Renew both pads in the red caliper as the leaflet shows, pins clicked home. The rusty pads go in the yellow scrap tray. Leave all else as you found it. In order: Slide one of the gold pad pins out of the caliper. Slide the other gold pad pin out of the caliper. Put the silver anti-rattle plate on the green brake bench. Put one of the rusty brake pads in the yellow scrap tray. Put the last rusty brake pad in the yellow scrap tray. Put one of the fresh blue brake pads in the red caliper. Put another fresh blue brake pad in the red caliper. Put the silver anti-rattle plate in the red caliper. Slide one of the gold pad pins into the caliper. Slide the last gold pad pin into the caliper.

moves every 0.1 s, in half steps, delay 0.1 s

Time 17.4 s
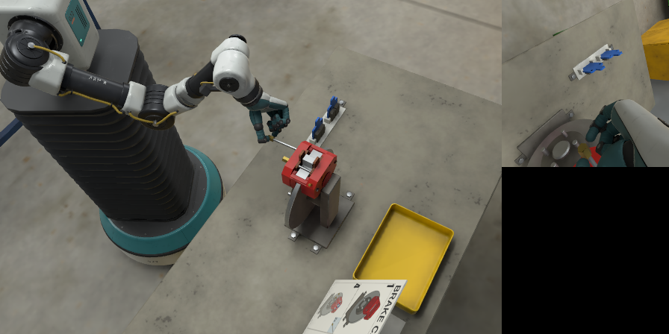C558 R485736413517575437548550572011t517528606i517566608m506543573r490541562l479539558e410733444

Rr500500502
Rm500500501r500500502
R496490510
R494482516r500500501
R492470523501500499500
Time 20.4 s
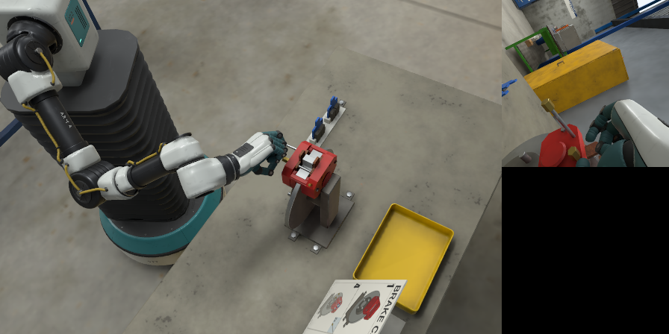C558 R491730396565575509548450572011t517529606i517566608m506543574r490541565l479539560e377733388

R507504504
R512510505
R516516506
R517518505
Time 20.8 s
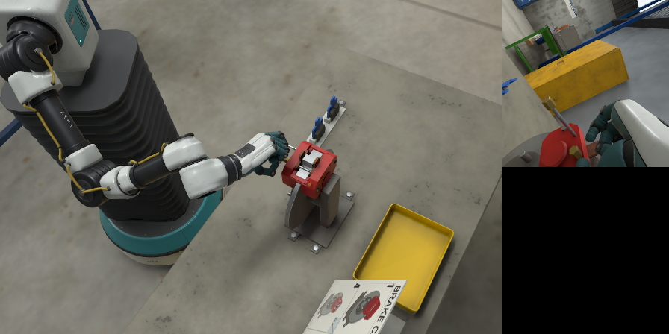C558 R492731396565575509548450572011t517529606i517566608m506543574r490541565l479539560e378734390

R514514505
R510508504499500499500
hold
hold
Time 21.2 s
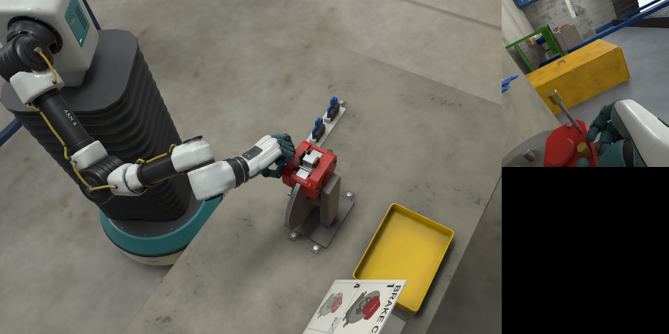C558 R495735396565575509548450572011t517529606i517566608m506543574r490541565l479539560e381735393

hold
Rt501504501i501495500
hold
Rt500504500i500495500
Ri500495500
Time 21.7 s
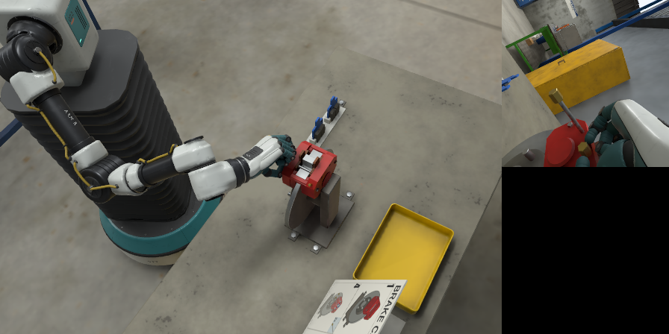C558 R496735396566575508548450572007t518531607i518562608m506543574r490541565l479539560e381735393

Ri501495500
Rt500502500i501495500
Ri500500499
Rt501505497i501494496m500500499r500500499l500501499
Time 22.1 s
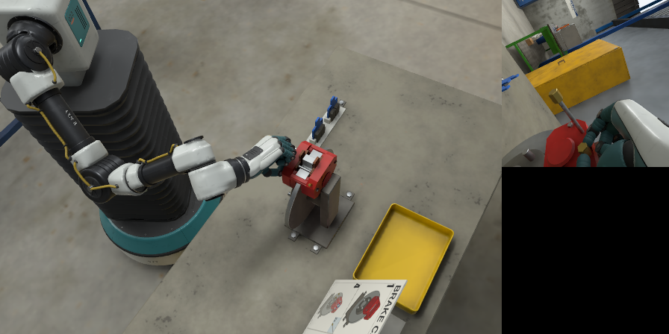C558 R496735396566575508548450572002t517534607i519558609m506543574r490541565l479539560e381735393

Rt501512493i502487492m500500497r500500497l501500497
Rt502516490i504483489l501501497
Ri501483489m500500497r500500497
Rt502517490i500482488m500500497r500500497l501500498
Rm500500497l500500498
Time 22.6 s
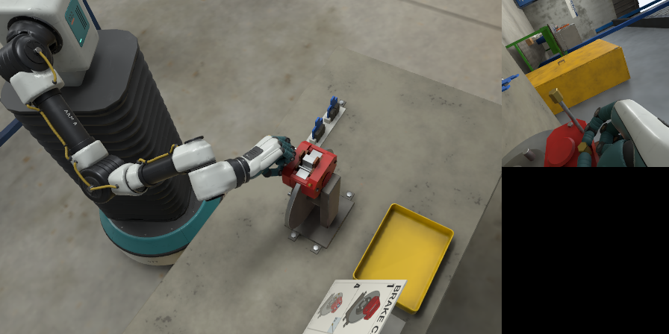C558 R495735397566575508548450572001t517535606i519557608m506543571r490541562l479540557e381735393

Rm500500497r500500497l500500498
hold
Rm500500497r500501497l500501498
R499496501
R496496502m500500497l500501498
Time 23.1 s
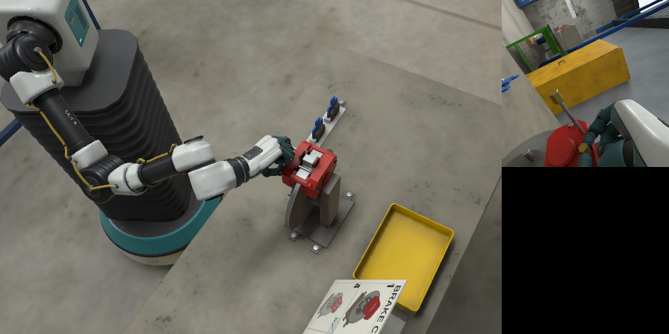C558 R495735397566575508548450572001t516535606i519557608m507544567r490541558l479540554e381735393

Rm500501498r499501499
R494496503
R493496505
R492496506m500501499r500501499l500501499
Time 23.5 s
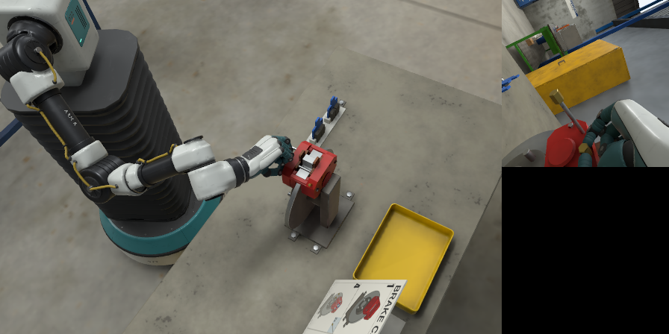C558 R495735397566575508548450572001t516535606i519557609m507544564r490542557l478541552e381735393

R486496509
R478496515
R468496522
R461496527
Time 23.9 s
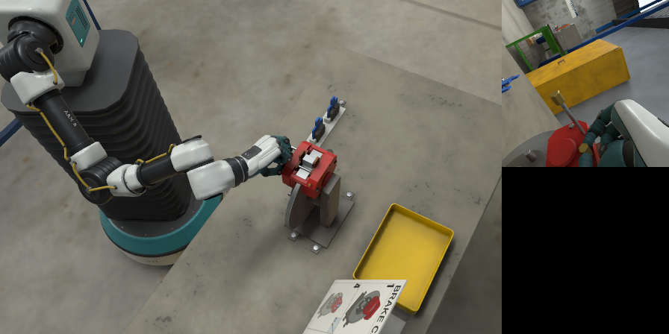C558 R494735397566575508548450572001t515535606i518558609m506545563r490543556l478542551e379736392

R456494530
R454496531
R454496531
R457496531
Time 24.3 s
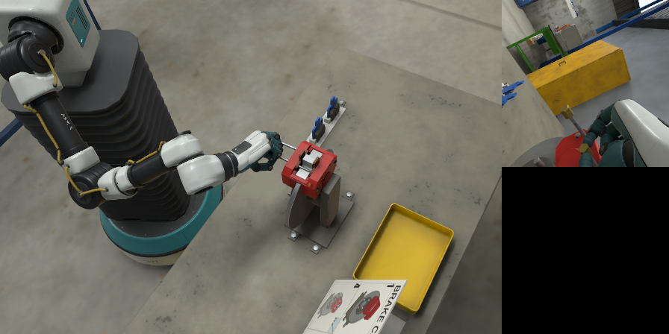C558 R488735401566575508548450572001t515535606i518557609m507545563r490543556l478542551e372737390

R460498528t506517490i504481486
R470500521t504513493i503485490
R486502512t501505498i501495497
R497500506t499499500i499501500
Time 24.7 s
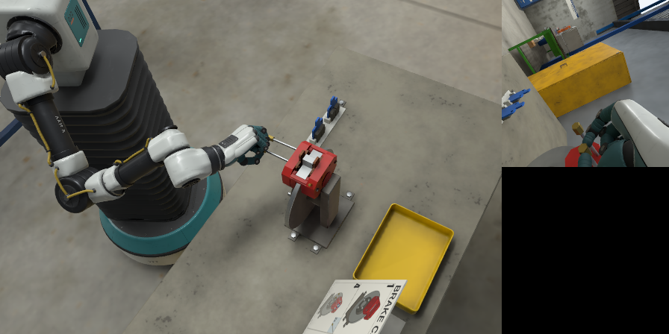C558 R481735406566575508548450572001t516535606i519557609m506545563r490543556l478542551e365738388

Rt499497500i499504500
Rt499495500i499506500
Rt500492500i498509499m500499505r500500503l501498504
Rt501496500i499506499m500498507r500499504l500499503
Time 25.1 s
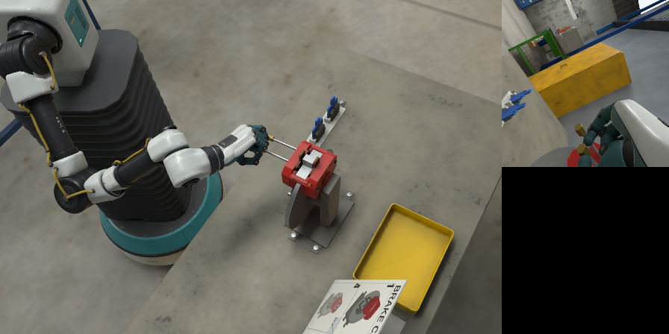C558 R481736406566575508548450572006t515532606i518561609m506545563r490543556l478542551e365738388

Rt502499500i500502499m500498508r500498507l501498505
Rm500500506r500499504l500500503
Rr500501503l500500503
Rm500500502r500500502l500500502
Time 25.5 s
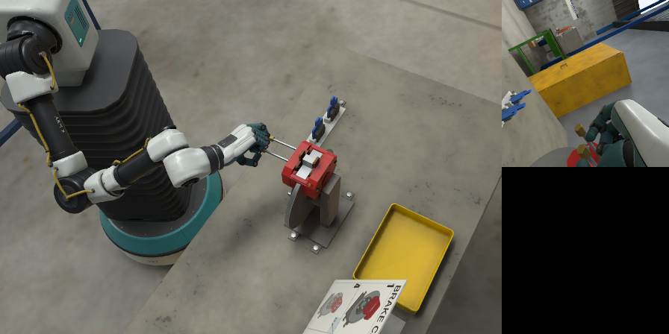C558 R481736406566575508548450572012t517528606i517566608m507543572r490541562l478540556e365738388

Rr500500502
Rm500500501l501500501
Rr500499501l501500501
R493492502r500499501
R486484501l500499501
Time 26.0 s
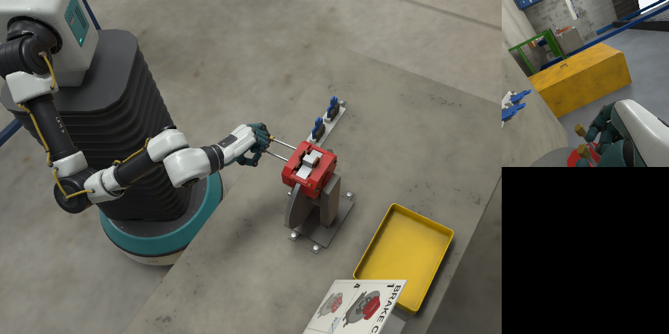C558 R481736406566575508548450572011t517528606i518566608m507543574r490541565l479540559e365738388

R482474499t500497500i500503500r500500501
R481464496497500503500
R498458487493498507500
R527456476488496513500
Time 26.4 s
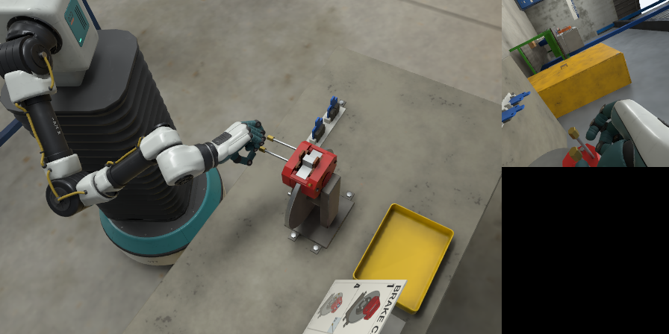C558 R478731405565576508549451572015t517526606i518569608m507544574r490540566l478539559e362735384

R560458468482496519500
R585460467477496525500
R595464468474498528500
R595470474471498528500
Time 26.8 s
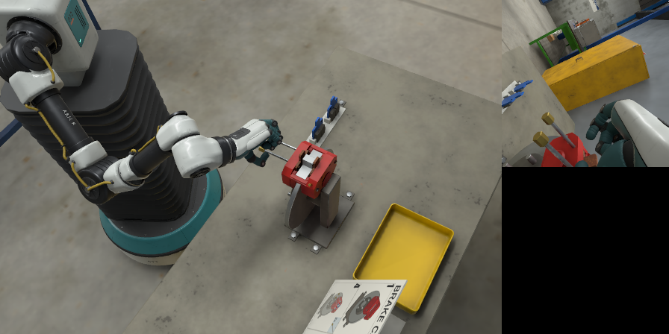C558 R489725398554584500552467579016t517525606i518569608m507544574r490540566l478539559e382732391

R586478478471498528500
R569490488473500526500
R552502491475502524500
R532512497479502516500
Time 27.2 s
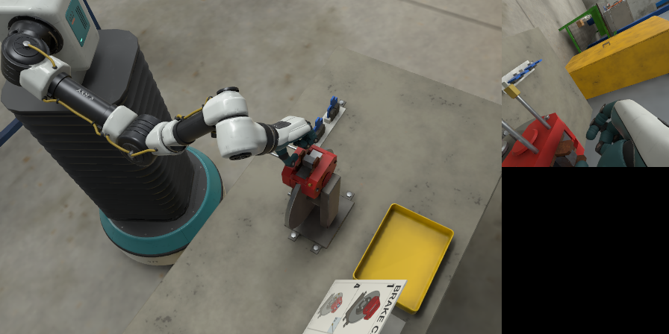C558 R505722394538591486555490583016t517525606i518569608m507544574r490541566l478539559e410717407

R515516498486500509500
R504512501
hold
hold
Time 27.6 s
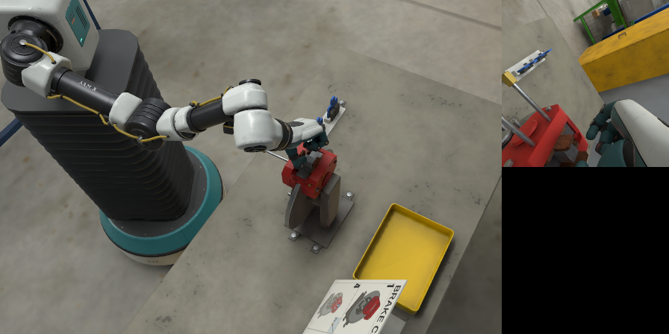C558 R508725393532592479555500583016t517525606i518569608m507544574r490541566l478539559e416710413

hold
R497506503
R499516501
R497528500
R497534500
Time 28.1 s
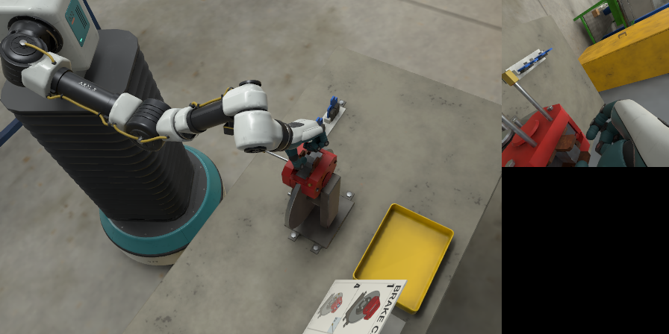C558 R508727393533592479555500583016t517525606i518569608m507544574r490541566l478539559e416711413

R496532502
R497524503
hold
R497502503
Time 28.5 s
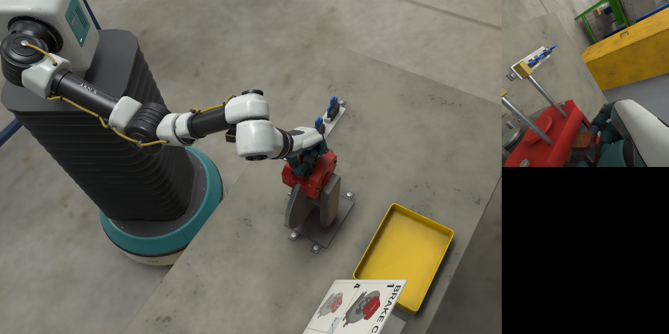C558 R508733393533592479555500583016t517525606i518569608m506544574r490541566l478539559e414714413

hold
Rt500505500i500495500
hold
Ri500495500
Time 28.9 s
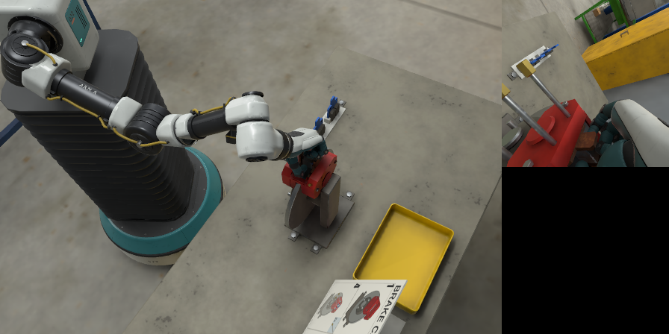C558 R508734393533592479555500583014t517526606i518568608m506544574r490541566l478539559e414714413

Ri500495500
Rt500501500i501495500
Rt500502500i501494500
Rt500503500i500499499
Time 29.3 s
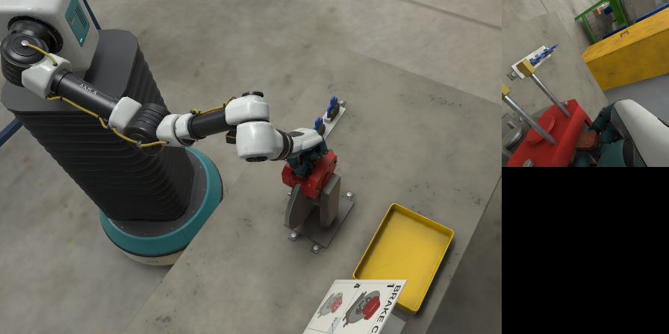C558 R508734393533592479555500583007t517531606i518561608m507544574r490540566l478539559e414714413

Rt500500499i500498498
R499496501t501502498i501496497m500500498r500500498l500500499
Rt501505497i501493496m500500497r500500497l501500497
Ri501493497m500500497r500500497
